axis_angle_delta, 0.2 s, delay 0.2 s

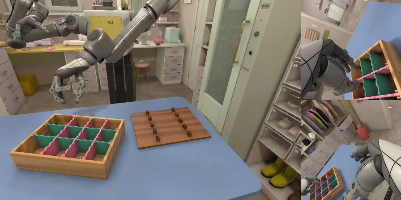R 488 -213 346, 50 75 -42, 76 -62 -20, 104, tips 9 -10 133, 25 112 135, 7 113 135, -11 113 131. L 760 93 170, 47 9 -88, -32 94 -8, 28, tips 15 -29 134, 26 -73 136, 7 -72 135, -11 -43 71. Base. Camera 1222 444 454, -87 -12 -49, -14 99 1

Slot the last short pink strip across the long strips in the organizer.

right position: 0.0 0.0 0.0; rotation: -0.29 0.51 -0.81 0.1
left position: -4.4 2.0 1.5; rotation: 0.01 0.07 1.00 8.7; gripper: 2.8; thumb: 0.0 0.1 0.0; index: 0.0 0.0 -0.1; ring: 0.0 -0.1 0.0
base: 0.0 0.0 0.0
